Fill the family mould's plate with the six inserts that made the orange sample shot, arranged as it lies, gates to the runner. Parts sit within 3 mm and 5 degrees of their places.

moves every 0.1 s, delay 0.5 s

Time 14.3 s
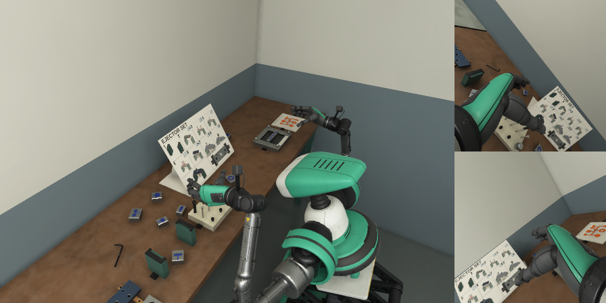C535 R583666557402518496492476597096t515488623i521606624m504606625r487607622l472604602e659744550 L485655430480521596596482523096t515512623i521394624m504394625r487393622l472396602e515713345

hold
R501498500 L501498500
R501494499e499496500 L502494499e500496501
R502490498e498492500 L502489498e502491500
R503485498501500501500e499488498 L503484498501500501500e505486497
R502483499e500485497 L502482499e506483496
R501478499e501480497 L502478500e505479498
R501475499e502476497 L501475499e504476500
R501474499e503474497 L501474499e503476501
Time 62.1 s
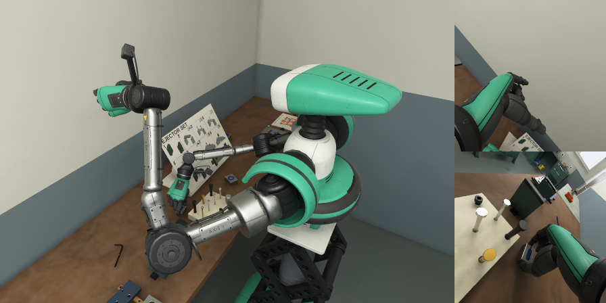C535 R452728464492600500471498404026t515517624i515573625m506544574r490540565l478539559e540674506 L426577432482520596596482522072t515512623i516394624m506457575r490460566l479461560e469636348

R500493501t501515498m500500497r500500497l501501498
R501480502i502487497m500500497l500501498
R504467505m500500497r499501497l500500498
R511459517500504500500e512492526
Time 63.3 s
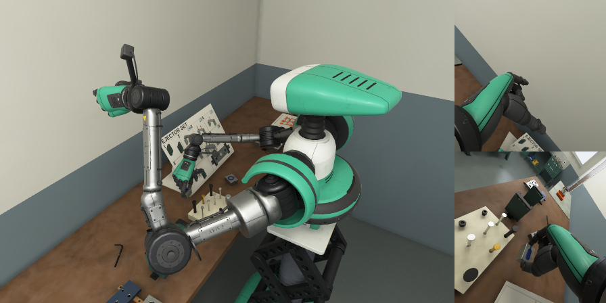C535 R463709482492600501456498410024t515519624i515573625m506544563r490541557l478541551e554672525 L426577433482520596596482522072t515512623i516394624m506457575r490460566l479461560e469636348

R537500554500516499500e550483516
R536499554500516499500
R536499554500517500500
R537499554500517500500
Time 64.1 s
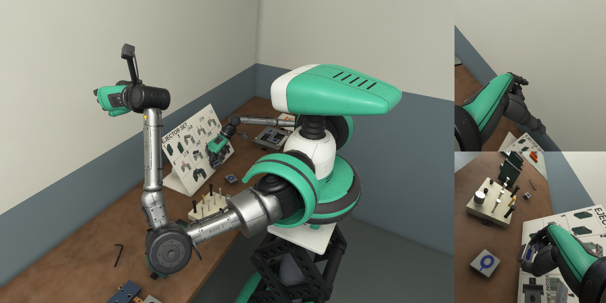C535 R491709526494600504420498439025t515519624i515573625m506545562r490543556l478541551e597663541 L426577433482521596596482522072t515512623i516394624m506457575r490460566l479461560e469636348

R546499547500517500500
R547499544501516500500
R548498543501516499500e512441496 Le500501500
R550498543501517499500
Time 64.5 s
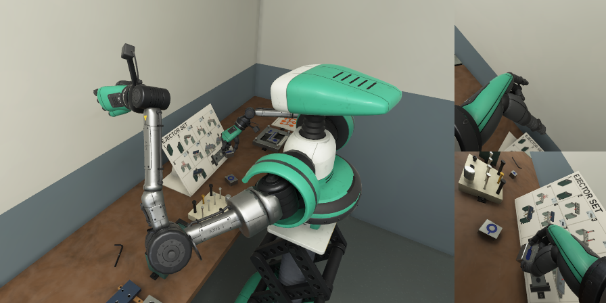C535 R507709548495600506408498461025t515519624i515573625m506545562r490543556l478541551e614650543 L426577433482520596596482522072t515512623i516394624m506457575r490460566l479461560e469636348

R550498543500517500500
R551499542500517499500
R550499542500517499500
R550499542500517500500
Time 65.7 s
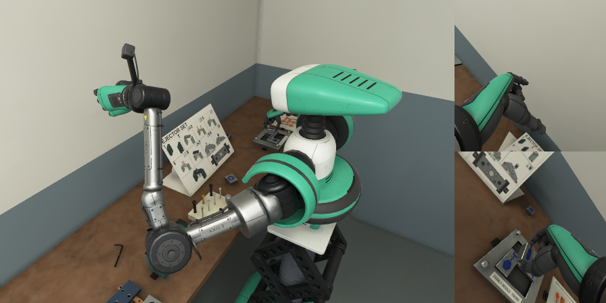C535 R567709606500600507406497533025t515519624i515573625m506545562r490543556l478541551e630618538 L426577433482521596596482522072t515512623i516394624m506457575r490460566l479461560e469636348

R500502500500501499500
hold
hold
hold
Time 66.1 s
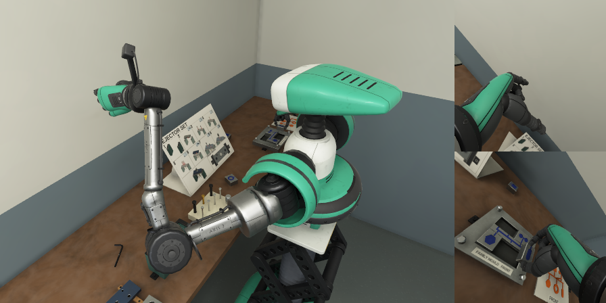C535 R579714616501600507414498551025t515519624i515573625m506545562r490543556l478541551e629623539 L426577433482521596596482522072t515512623i516394624m506457575r490460566l479461560e469636348

hold
R500498499
R499497499
hold
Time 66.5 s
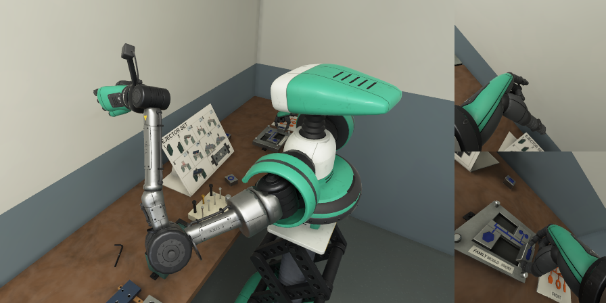C535 R579716617502600507415498553025t515519624i515573625m506545562r490543556l478541551e629624539 L426577433482521596596482522072t515512623i516394624m506457575r490460566l479461560e469636348

hold
hold
R500500497
R499501494500501501500
R499502494
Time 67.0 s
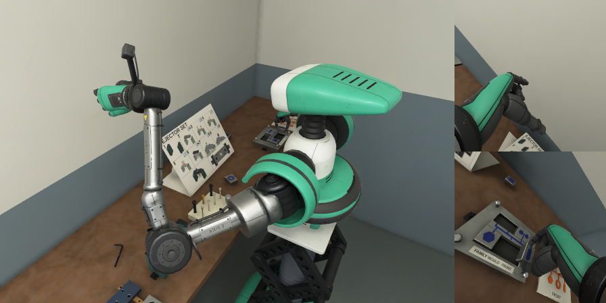C535 R579716617502600507415498552025t515519624i515573625m506545562r490543556l478541551e629623539 L426577433482521596596482522072t515512623i516394624m506457575r490460566l479461560e469636348

R499503496500500500500
R500507498
R499509499
R499507501
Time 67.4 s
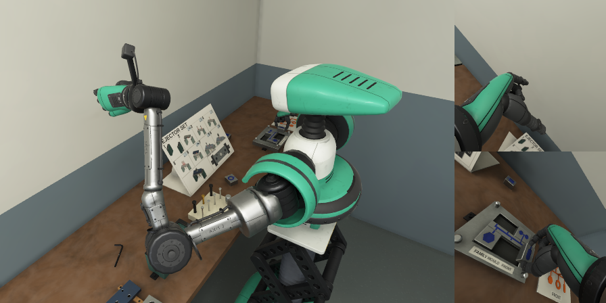C535 R579716616502600507415498553025t515519624i515573625m506545562r490543556l478541551e629623538 L426577433482521596596482522072t515512623i516394624m506457575r490460566l479461560e469636348

R499505501
R499505500
R499506500
R500504500
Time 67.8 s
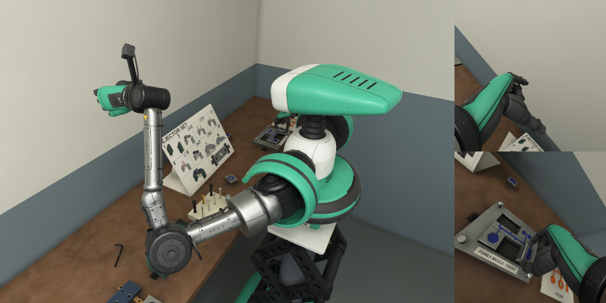C535 R579719614502600507415498553025t515519624i515573625m506545562r490543556l478541551e629624539 L426577433482521596596482522072t515512623i516394624m506457575r490460566l479461560e469636348

hold
hold
R499500500
R499501500
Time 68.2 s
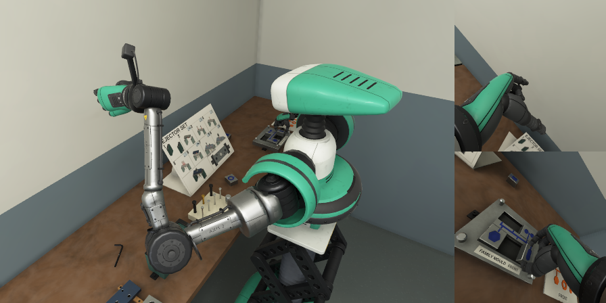C535 R578722615502600507415498553025t515518624i515572625m506545562r490543556l478541551e628626540 L426577433482521596596482522072t515512623i516394624m506457575r490460566l479461560e469636348

hold
R500501500
hold
hold
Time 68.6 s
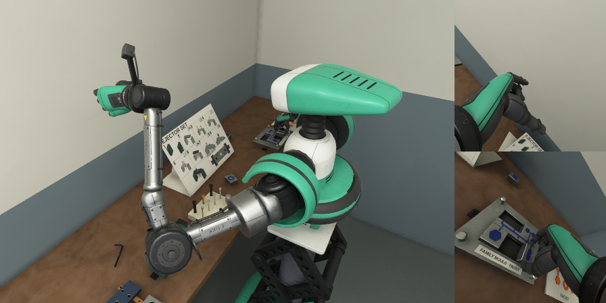C535 R578722615502600507415498553025t515518624i515572625m506545562r490543556l478541551e628626540 L426577432482520596596482522072t515512623i516394624m506457575r490460566l479461560e469636348

Rt500507499i501494499
Rt499500500i500499500
Rt500499500i500501500
Rt500499500i500502500
R500500500t500498500i500504500
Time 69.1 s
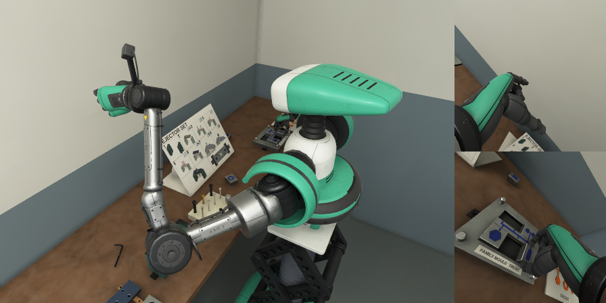C535 R578722615502600507415498553025t515518624i515572625m506545562r490543556l478541551e628626540 L426577432482520596596482522072t515512623i516394624m506457575r490460566l479461560e469636348

R500498499t500497500i500505500
R502494495t500494500i500511500m500499504r500498504l500500502
R504491490t501496500i500508500m500499506l500499503
R508493482t501498500i500505500m500500507r500498507l501498506
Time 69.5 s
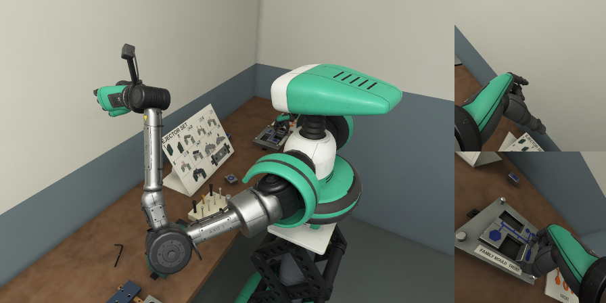C535 R578722615502600507415497553026t514517624i515572625m506545562r490543556l478541551e628626540 L426577432482520596596482522072t515512623i516394624m506457575r490460566l479461560e469636348

R510497477m500500506e515487487
R508504480i500499500m500500506l500500503e513497490
R505509487r500500502l500500502e508503494
R502511495r500500502l500500502e503506498
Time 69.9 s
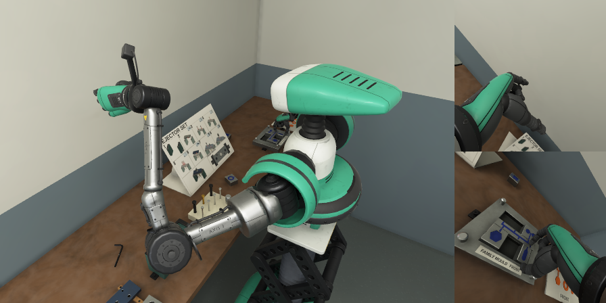C535 R579721614502600507415498553034t514512624i515580625m506544565r490542558l478541552e630624539 L426577433482521596596482522072t515512623i516394624m506457575r490460566l479461560e469636348

R501510499r500500502e500507501
R501506502r500500502e500507501
R502502504e500504500
R503500504e500503500
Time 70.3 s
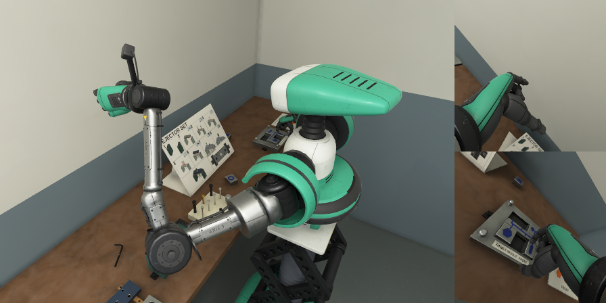C535 R582721605502600507415498553036t515512624i515582625m506544573r490541563l479540557e635621535 L426577432482520596596482522072t515512623i516394624m506457575r490460566l479461560e469636348

R503499504e500502500
Ri500501500e501501499
hold
R500500500
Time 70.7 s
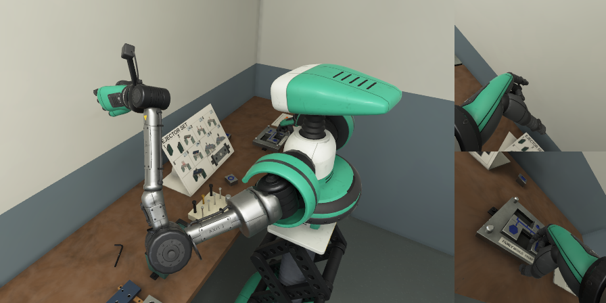C535 R583725605502600507415498553036t515512624i515581625m506544574r490540566l479540559e635624535 L426577433482521596596482522072t515512623i516394624m506457575r490460566l479461560e469636348

hold
hold
R499496499
R498492498
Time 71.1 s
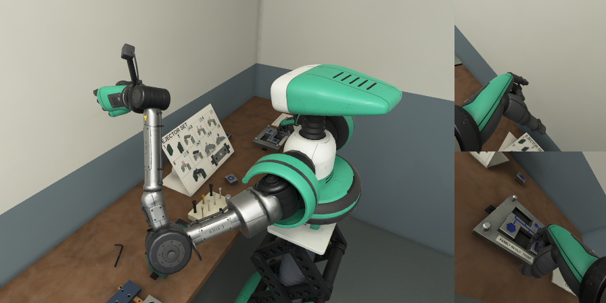C535 R583724606502600507415498553036t515512624i515582625m506544574r490541566l479540559e635624535 L426577433482520596596482522072t515512623i516394624m506457575r490460566l479461560e469636348

R499489498e505495495
R500485499e506495494
R500479499
R500473500
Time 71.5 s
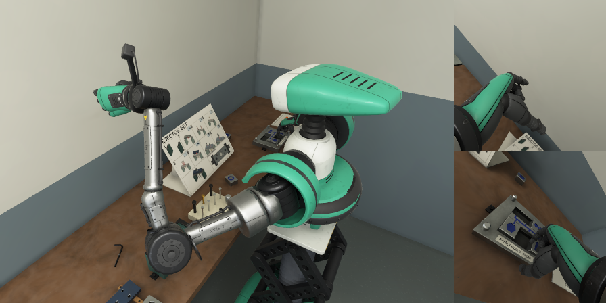C535 R583724606502600507415498553036t515512624i515582625m506544574r490541566l479540559e635624535 L426577433482521596596482522072t515512623i516394624m506457575r490460566l479461560e469636348

R500473500
R500476500
R500486500
R500495500
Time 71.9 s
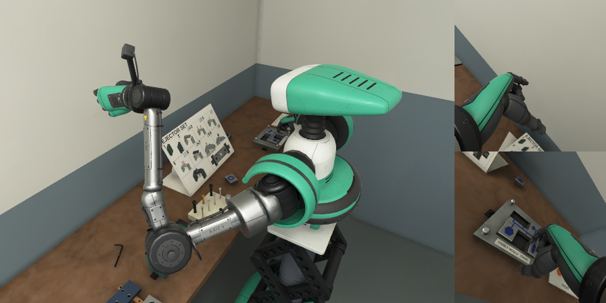C535 R583718606502600507415498553036t515512624i515582625m506544574r490541566l479540559e637621533 L426577433482521596596482522072t515512623i516394624m506457575r490460566l479461560e469636348

hold
hold
hold
hold
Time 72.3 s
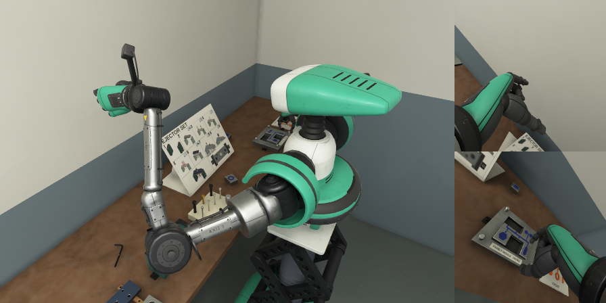C535 R583708606502600507415498553036t515512624i515582625m506544574r490541566l479540559e639617530 L426577432482520596596482522072t515512623i516394624m506457575r490460566l479461560e469636348

R500500500
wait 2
R500500500
Re505507497
Re507512496
Re507512495
Re506513496
Re506514496
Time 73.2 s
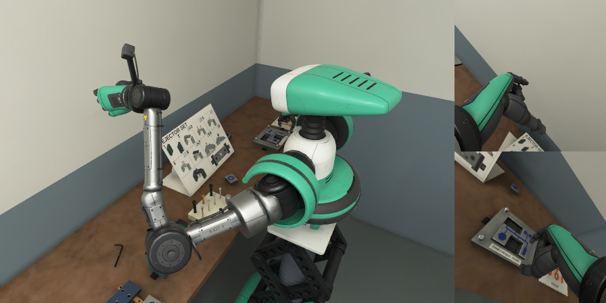C535 R583708606502600507415498553036t515512624i515582625m506544574r490541566l479540559e639617530 L426577433482521596596482522072t515512623i516394624m506457575r490460566l479461560e469636348

Re506513495
Re505515496
Re506516494
Re505516495
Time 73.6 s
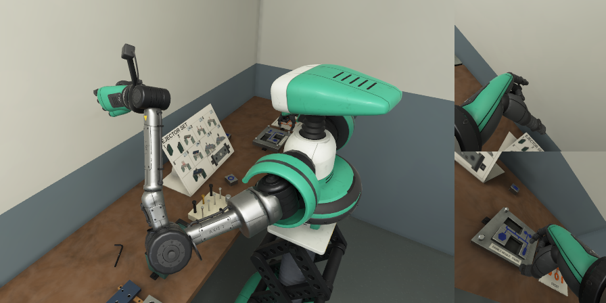C535 R583708606502600507415498553036t515512624i515582625m506544574r490541566l479540559e642622528 L426577433482521596596482522072t515512623i516394624m506457575r490460566l479461560e469636348

Re505517495
Re504519494 Le500501500
Re503519494
R500499500
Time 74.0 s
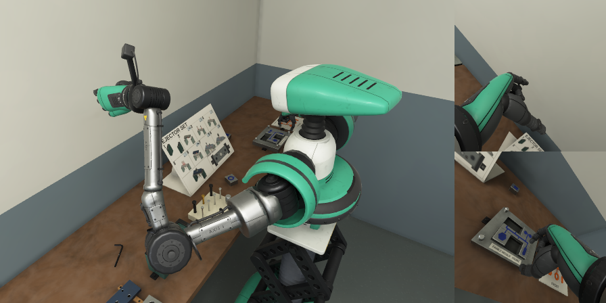C535 R583709606502600507415498553036t515512624i515582625m506544574r490541566l479540559e644628526 L426577433482521596596482522072t515512623i516394624m506457575r490460566l479461560e469636348

hold
hold
hold
R490501489499501501500t500495500i500505500
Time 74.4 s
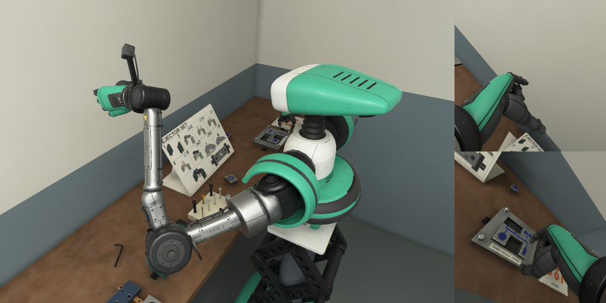C535 R583709606502600507415498553036t515512624i515582625m506544574r490541566l479540559e646636524 L426577433482521596596482522072t515512623i516394624m506457575r490460566l479461560e469636348

R478502477497503502500
R467503465495504503500e504496495
R460504457494505504500e504496495
R457505453494506505500e502496498
R457505452494506505500e499495502
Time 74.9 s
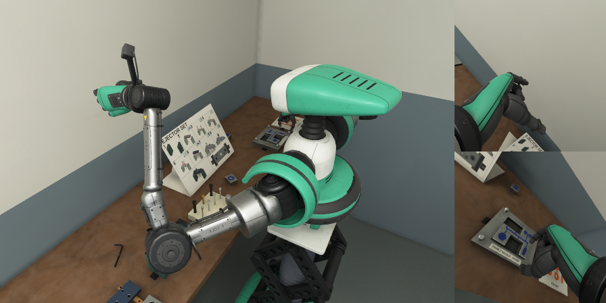C535 R582709604502600506416498554038t515511624i515583625m506544574r490541566l479540559e646636524 L426577433482521596596482522072t515512623i516394624m506457575r490460566l479461560e469636348

R457505452494506505500e497499505
R456505452494506505500e495505506 Le499500502
R456505452494505505500e491509509
R456504453495505505500
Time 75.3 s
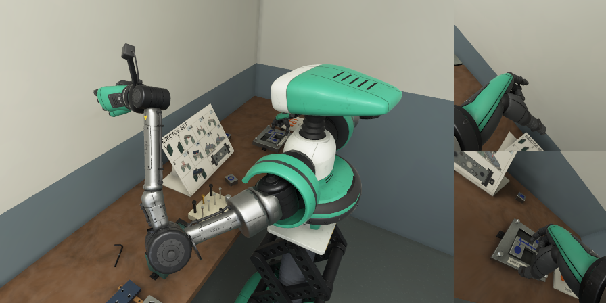C535 R569710589498600500419498559043t515507624i515587625m506544574r490541566l479540559e648634522 L426577433482521596596482522072t515512623i516394624m506457575r490460566l479461560e469636348

R457504454495506506500e481498521
R457505453495506506500e473492528
R457506452494506505500e465492532
R456506452494506505500
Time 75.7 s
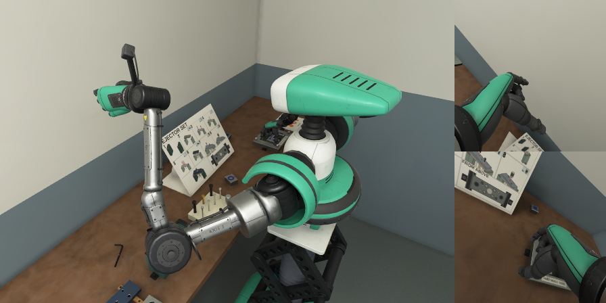C535 R551712568491599492425498566043t515507624i515587625m506544574r490541566l479540559e645635525 L426577433482521596596482522072t515512623i516394624m506457575r490460566l479461560e468636348

R456506453495506506500
R457507454495506506500e444505528
R462509457495506506500
R468510463495506506500
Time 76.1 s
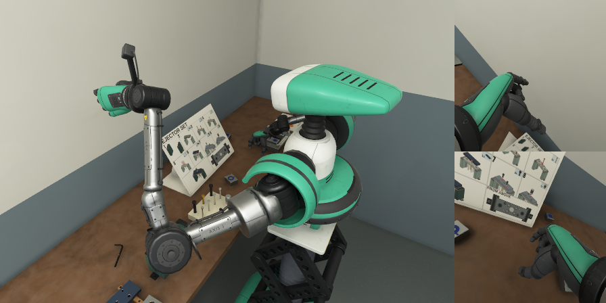C535 R533714547483598487430498572043t515507624i515587625m506544574r490541566l479540559e634634535 L426577432482520596596482522072t515512623i516394624m506457575r490460566l479461560e469636348

R477507475497505505500
R486506484498503503500
R493503492
hold
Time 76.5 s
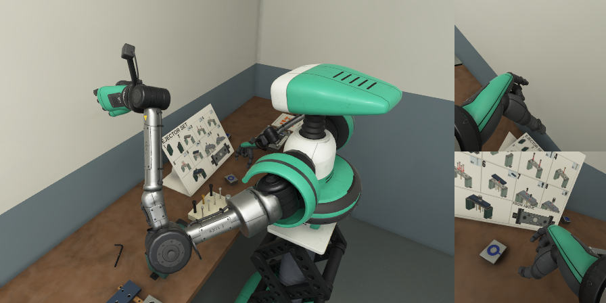C535 R513718525473594480437498578043t515507624i515587625m506544574r490541566l479540559e611636547 L426577433482521596596482522072t515512623i516394624m506457575r490460566l479461560e469636348

hold
hold
hold
R500505500500502500500
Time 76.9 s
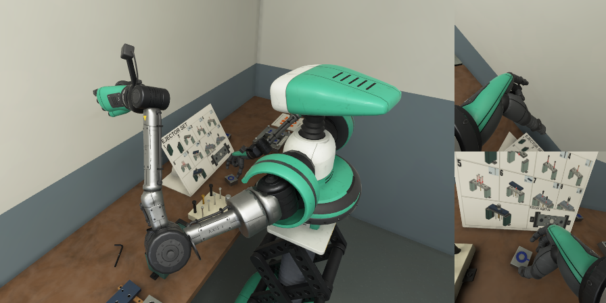C535 R506720517468592479441498581043t515507624i515587625m506544574r490541566l479540559e600639549 L426577433482521596596482522072t515512623i516394624m506457575r490460566l479461560e468636348

R500511499500503500500
R499516498500503500500
R499519498500503500500
R500518499e488506500
R500515500
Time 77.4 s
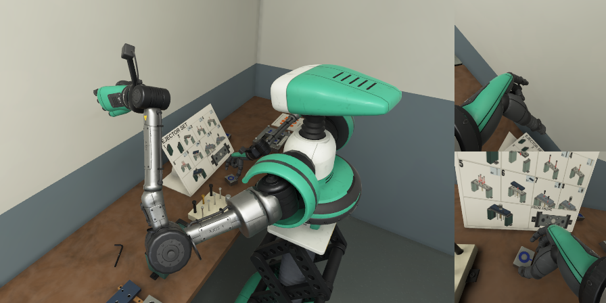C535 R506720517467592479442498581043t515507624i515587625m506544574r490541566l479540559e599639549 L426577433482521596596482522072t515512623i516394624m506457575r490460566l479461560e469636348

R500511500
R500508500
R501504500
R501503500
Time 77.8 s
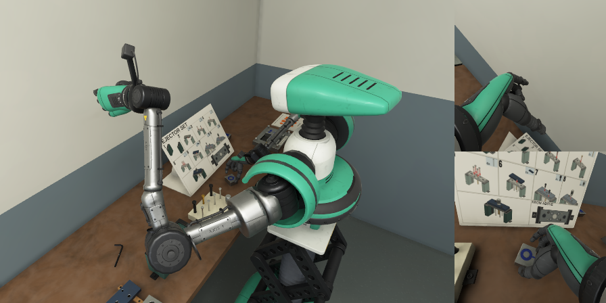C535 R505728516466592480445498584043t515507624i515587625m506544574r490541566l479540559e594643549 L426577433482521596596482522072t515512623i516394624m506457575r490460566l479461560e469636348

hold
Rt499499500
R500501499t499504500i500497500 L499502501t500497501i500502501
R500495499501501500500t499506500i500494500 L500514501497504500500t500492501i500508501
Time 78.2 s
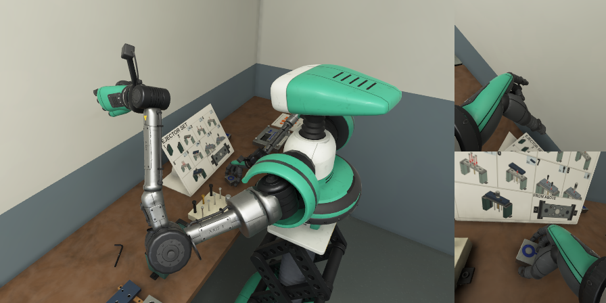C535 R505731516466592480445498584044t515507624i515587625m506544574r490541566l479540559e593644549 L426577433482520596596482522072t515512623i516394624m506457575r490460566l479461560e469636348

R500488500 L500530502494508500500t500489501i500511501
R500488500t500505500i500495500 L499546503491513500500t500488500i500512500
Ri500495500 L500557504489516500500t500488500
Rt500498500i500495500 L500562504488517501500t500488500i500508499
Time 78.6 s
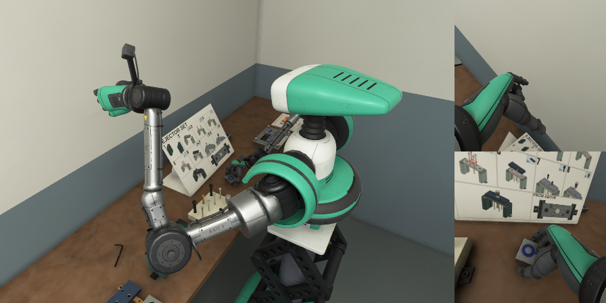C535 R506731516467592480445499584043t516507624i515586625m506544574r490541566l479540559e593644549 L426577433482521596596482522071t515512623i516395624m506457575r490460566l479461560e469636348

Rt500499500i500499500 L500562505488517502500t500486500i500512500
Rt501509499i501492499m500500499r500500499l500500499 L500563506488518502500t500488500i500514500
Rt501519498i502483498m500500497r500500497l500500497 L500563505489518503500t500495500i500506500m500500499
Rt502524496i503477495l501500497 L501563505489517504500t500501500
